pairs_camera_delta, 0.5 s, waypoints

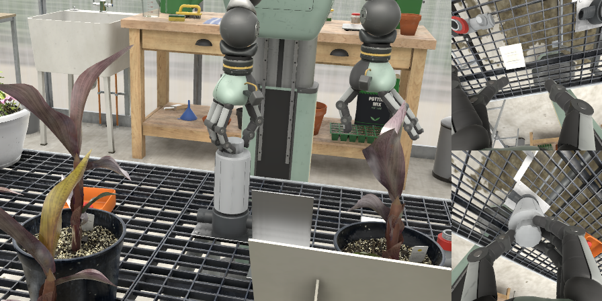R 18 -18 1158, -4 93 35, -87 14 -47, 36, tips 0 -26 144, 23 18 145, 0 28 147, -23 18 145. L 296 -46 1177, -3 94 34, -87 -19 45, 59, tips 0 39 145, 23 -102 129, 0 -37 147, -23 -102 129. Base. Camera 1337, 4 -94 -34

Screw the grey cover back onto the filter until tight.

R: position x=+1 y=+2 z=-2 rotation rx=-2.8 ry=+63.5 rz=+23.9 grip=-15 thumb thumb_x=+0 thumb_y=+13 thumb_z=-4 index index_x=+0 index_y=-3 index_z=+0 middle middle_x=+0 middle_y=-17 middle_z=-4 ring ring_x=+0 ring_y=-2 ring_z=+0 | L: position x=+1 y=+1 z=+0 grip=+1 thumb thumb_x=+0 thumb_y=+0 thumb_z=+0 index index_x=+0 index_y=+0 index_z=+0 middle middle_x=+0 middle_y=-1 middle_z=+0 ring ring_x=+0 ring_y=+0 ring_z=+0 | base forward=+0 left=+0 turn_left=+0.0
